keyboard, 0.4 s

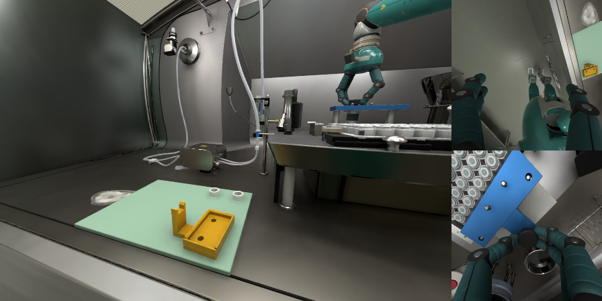R 420 -55 507, -1 100 -1, -46 0 89, 22, tips 0 -20 145, 12 20 146, -12 19 146. L -338 -157 -22, 0 100 0, 71 0 71, 126, tips 0 75 145, 12 -74 147, -12 -74 147. Base. Head -45 12. Camera 1091, 0 21 98, 100 0 0

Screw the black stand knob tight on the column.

R> q36 j1 z10 thumb 0 -13 3 index 0 11 2 middle 0 12 2
